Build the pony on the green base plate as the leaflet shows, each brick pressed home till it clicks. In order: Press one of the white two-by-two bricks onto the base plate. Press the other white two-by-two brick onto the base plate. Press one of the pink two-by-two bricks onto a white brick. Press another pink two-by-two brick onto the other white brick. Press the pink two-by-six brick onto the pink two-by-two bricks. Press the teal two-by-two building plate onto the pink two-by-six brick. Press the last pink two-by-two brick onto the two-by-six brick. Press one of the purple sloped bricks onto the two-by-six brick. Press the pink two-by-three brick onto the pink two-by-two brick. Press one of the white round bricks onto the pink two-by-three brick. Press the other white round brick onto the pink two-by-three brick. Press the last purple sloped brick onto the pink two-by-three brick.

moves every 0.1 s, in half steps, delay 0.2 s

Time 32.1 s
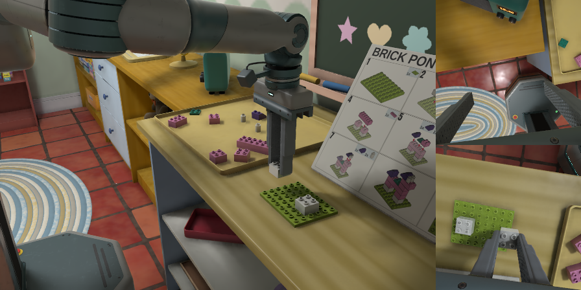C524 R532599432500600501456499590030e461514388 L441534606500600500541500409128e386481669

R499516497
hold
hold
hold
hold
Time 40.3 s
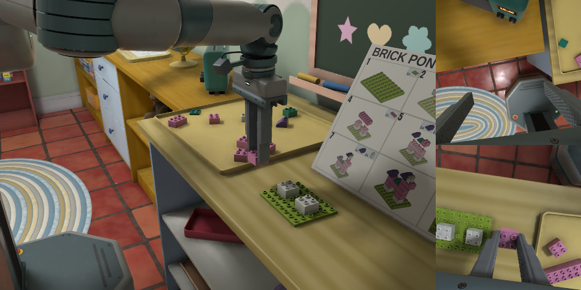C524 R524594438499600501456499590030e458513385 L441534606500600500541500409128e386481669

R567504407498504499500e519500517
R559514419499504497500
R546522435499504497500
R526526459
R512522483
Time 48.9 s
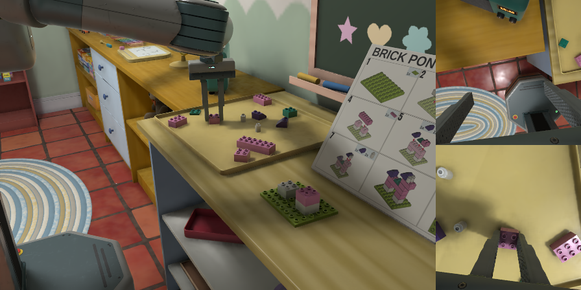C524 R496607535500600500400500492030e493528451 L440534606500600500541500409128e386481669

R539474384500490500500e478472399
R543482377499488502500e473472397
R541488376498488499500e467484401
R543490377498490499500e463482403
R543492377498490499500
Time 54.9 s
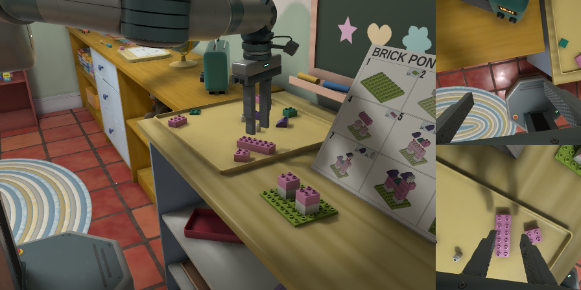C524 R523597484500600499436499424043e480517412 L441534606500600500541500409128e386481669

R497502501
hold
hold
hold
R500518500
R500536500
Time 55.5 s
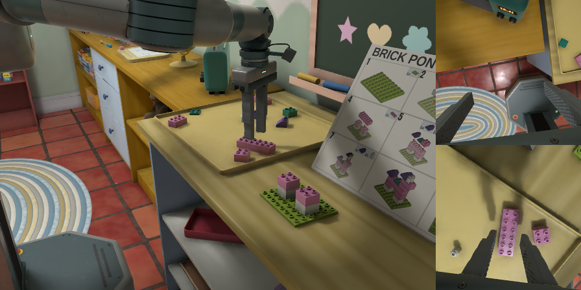C524 R523600486500600500440500420043e481518413 L441534606500600500541500409128e386481669

R498542499500498500500
R500530500
R498516499
hold
hold
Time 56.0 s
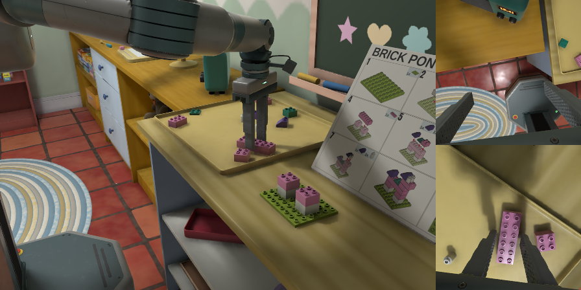C524 R523607485500600500440500420043e481521414 L441534606500600500541500409128e386481669

R497498501501500498460
R499498502500500500460
R499498502500500500469
hold
hold
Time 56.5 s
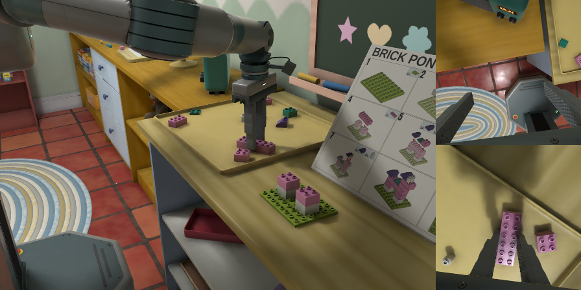C524 R523608486500600500440500420030e481521414 L440534606500600500541500409128e386481669

hold
R499470493
R501444483500502500500e496470485
R509428449500510500500
R517432416500518500500
R523448388500524500500
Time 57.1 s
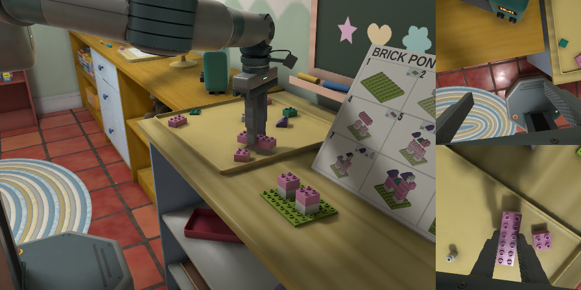C524 R524600482500600500439500421030e480517411 L441534606500600500541500409128e386481669

R526462376500528500500
R527476372500528500500
R528484370498528499500
R528486370498526499500
R525488371498526499500
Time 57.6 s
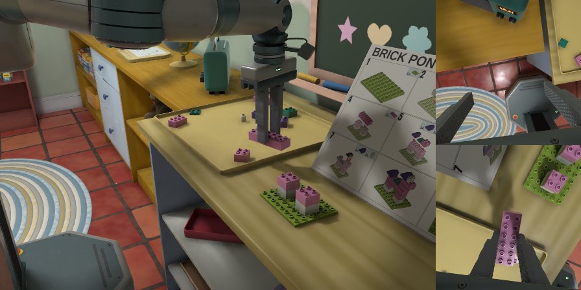C524 R529593459500600501426500433030e471513399 L441534606500600500541500409128e386481669

R525490371500526500500
R526496374498528499500e474492474
R523506392498528499500e480492480
R519514417498526499500
R511520450
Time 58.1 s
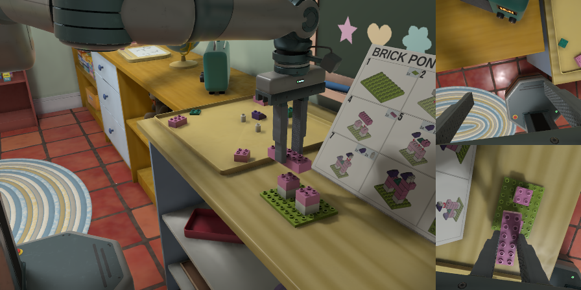C524 R536592428500600500412500452030e462511388 L441534606500600500541500409128e386481669

R503520477498508499500
R498514495
R497506501
hold
hold
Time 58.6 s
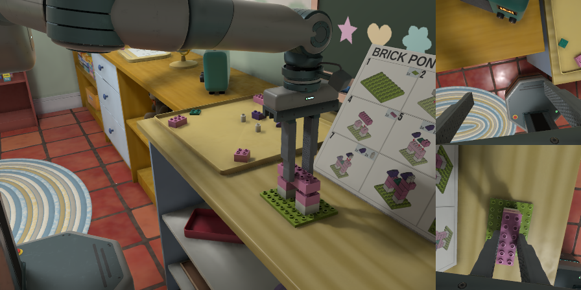C524 R538596421500600500409500459030e461512387 L441534606500600500541500409128e386481669

hold
R499506502501500498500
R500514500
R498520499
R496524498
R496530498
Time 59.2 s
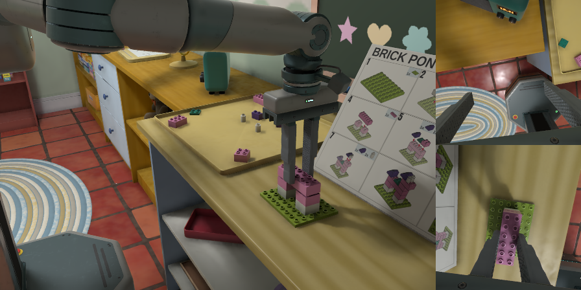C524 R538597421501600500409501459030e461512387 L440534606500600500541500409128e386481669

R496532498
hold
hold
hold
R496518498
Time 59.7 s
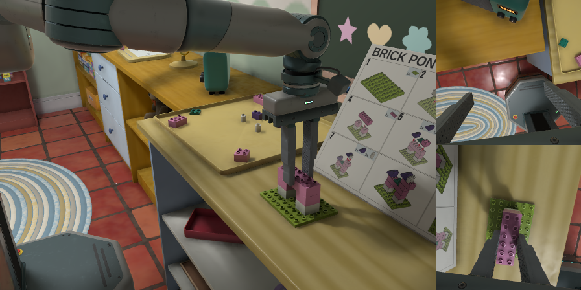C524 R538597421501600500409501459030e461513388 L440534606500600500541500409128e386481669

R498506499502500501513
R498504499
hold
R495488502
R494486504
R495466507
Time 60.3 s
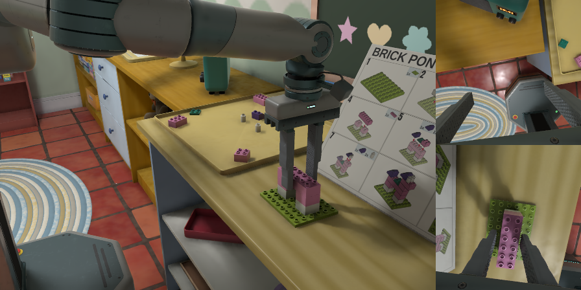C524 R538599421500600501409500459043e461513388 L441535606499600500541500409128e386481669

R491444516
R479436548500506500500
R462444584498510499495
R450466611498512499500
R445482622500514500500
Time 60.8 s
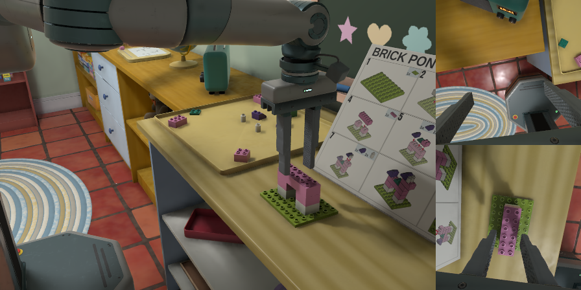C524 R536590426500600501408501460040e460511387 L441534606500600500541500409128e386481669

R446498625502514501500
R446504625501514503500e535502535
R444508624501514503500e544500545
R444508624500514500500e546504550
R444508624500514500500
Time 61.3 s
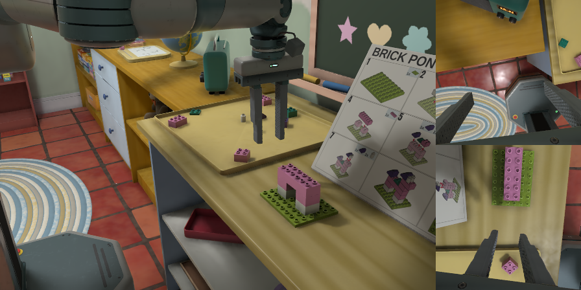C524 R524587453501600500405501470038e466511393 L441534606500600500541500409128e386481669

R444508624502514501500
R446508625502514501500
R445508627502516501500
R445506627500514500500e555516585
R444508624500514500500e554510591
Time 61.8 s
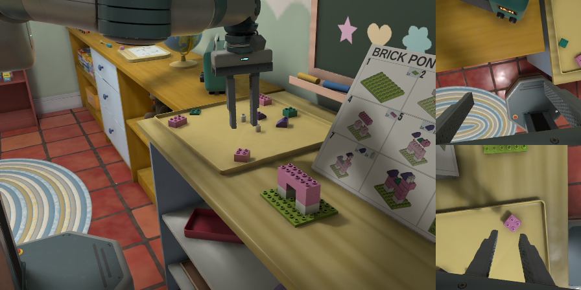C524 R513590480501600500402500481038e477514406 L441534606500600500541500409128e386481669

R444508624500514500500
R444508624502514501500
R446506625502514501500
R446508625502514501500
R446508625500514500500
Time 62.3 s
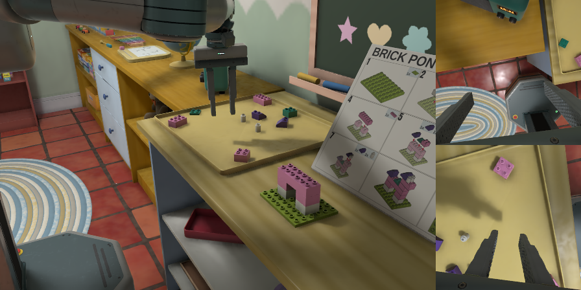C524 R501592508500600500400500492038e488517427 L441534606500600500541500409128e386481669

R444508624500514500500
R445510622500514500500e523516623
R446512620502514501500
R449516613503514499500
R453520604503514499500
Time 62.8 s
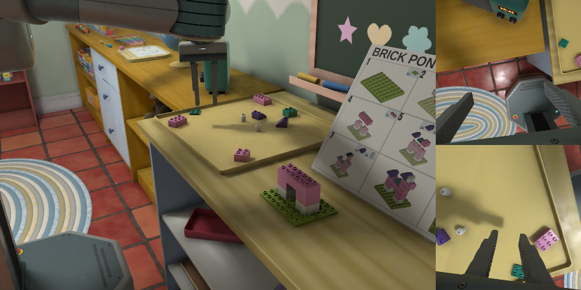C524 R489594536500600499400500503038e494521455 L441534606500600500541500409128e386481669

R465524581501514498500
R476526555500514500500
R486520527
R493508510
R497500501503502499500
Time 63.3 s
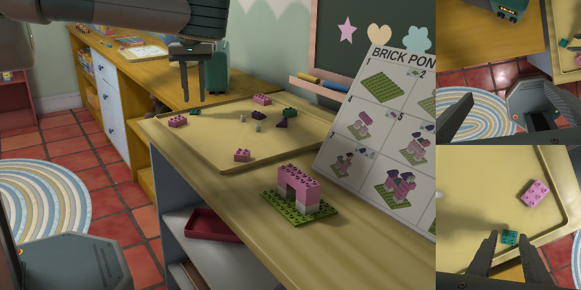C524 R481599555500600499401500513038e494525471 L440534606500600500541500409128e386481669

hold
hold
R501516498
R503534497
R502544496
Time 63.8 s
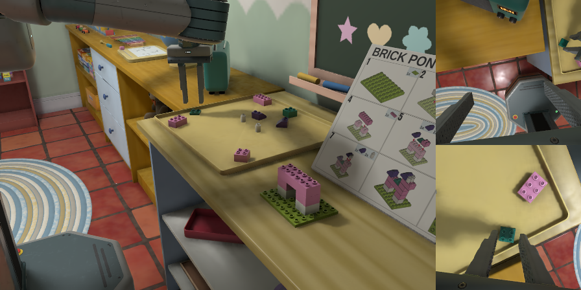C524 R480600556500600500401500516038e494527472 L440534606500600500541500409128e386481669

R501540498
R499526497
R499516497
hold
hold
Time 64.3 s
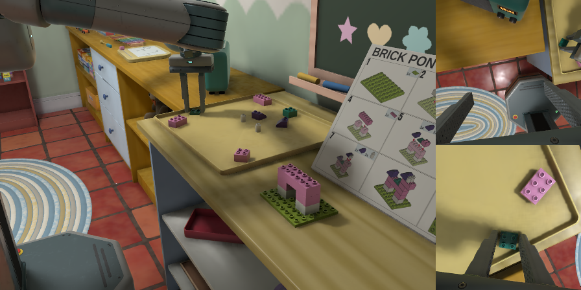C524 R481608556500600500401500516038e493531472 L440534606500600500541500409128e386481669

hold
R498498499500500500462
hold
hold
hold
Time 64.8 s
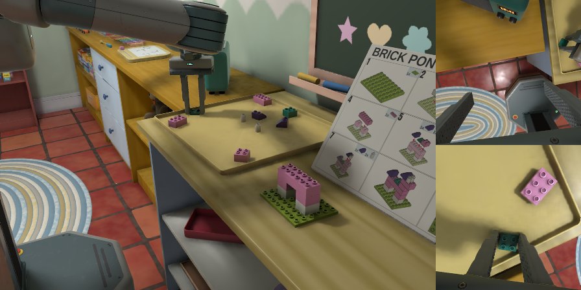C524 R481609556500600500401500516031e493532472 L440534606500600500541500409128e386481669

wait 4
R500500496
hold
hold
hold
R503476488
R509454474
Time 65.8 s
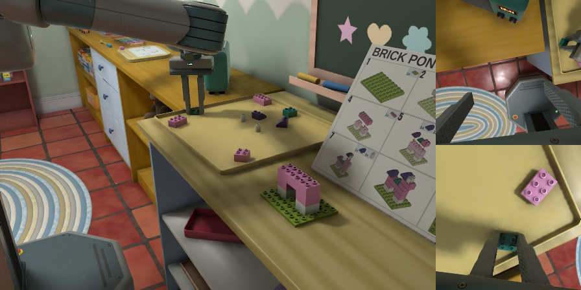C524 R481609556500600500401500516031e493532472 L440534606500600500541500409128e386481669

R523442442500496500500
R535452410500490500500
R544464388500486500500e500464389
R548476379499486502500
R548480379499486502500
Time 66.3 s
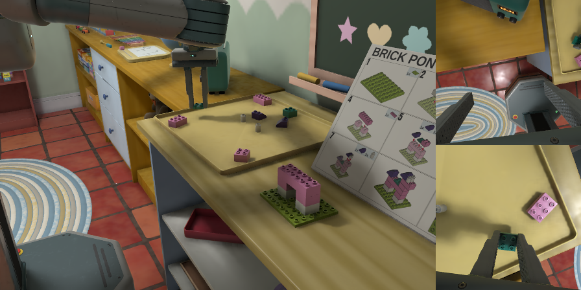C524 R486600545501600500401501512031e494526463 L440534606500600500541500409128e386481669

R550484380500486500500
R547484381498486499500
R548486379498486499500
R548486379498486499500
R550486380500486500500
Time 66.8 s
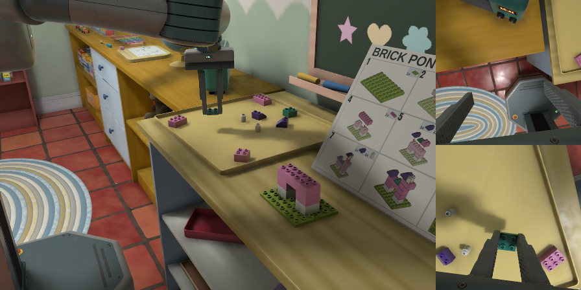C524 R498596515500600500400500500031e489520431 L440534606500600500541500409128e386481669

R549486382500486500500e459474408
R549486382500486500500
R547484381498486499500
R547484381498486499500
R547484381498486499500
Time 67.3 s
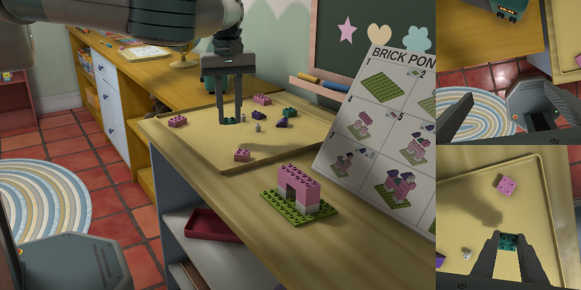C524 R509594489500600501401500489031e479515409 L441534606500600500541500409128e386481669

R550486380498486499500
R550486380498486499500
R547486381500486500500
R547484381500486500500
R547484381498486499500
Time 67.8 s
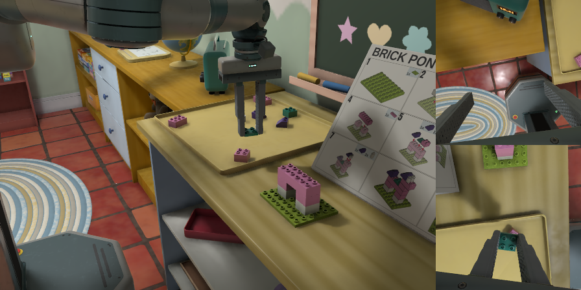C524 R521591462500600500402500478031e468513395 L441534606500600500541500409128e386481669

R547484381498486499500e472486470
R547486381498486499500
R549490382499486497500
R548494385499486497500
R540504402498486499500
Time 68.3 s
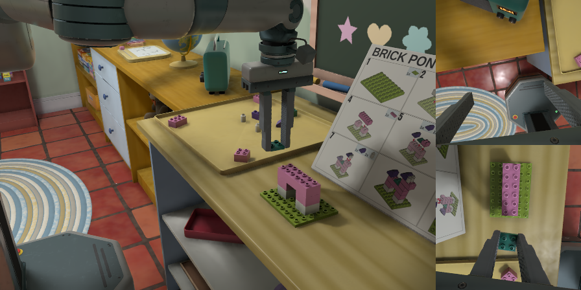C524 R531588438499600500405500468031e462510389 L441534606500600500541500409128e386481669

R532514422498486499500
R518522453
R507522479
R498514495
R498504499
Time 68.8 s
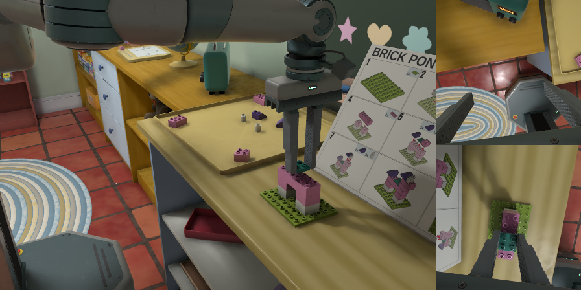C524 R539592419500600500409500460031e460511387 L441534606500600500541500409128e386481669

hold
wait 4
R497496503
R496496505
hold
hold
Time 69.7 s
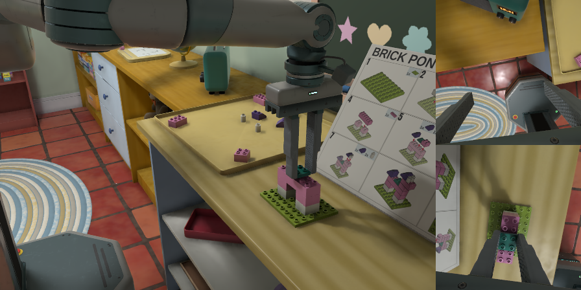C524 R539593419500600500409500460031e460512387 L441534606500600500541500409128e386481669

hold
R501504498500498500500
R503514497
R501520498
R497522501
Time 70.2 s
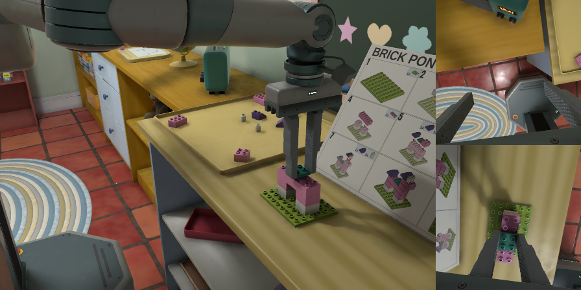C524 R539593419500600500409500459031e461512387 L441534606500600500541500409128e386481669

R495520502
R495518502500500500500
hold
hold
hold
hold
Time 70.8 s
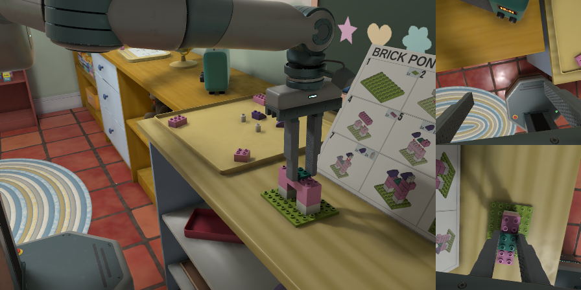C524 R539594419501600500409501459031e461512387 L440534606500600500541500409128e386481669

hold
R496510500
R497504501500500500513
R497502501
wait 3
R497498501
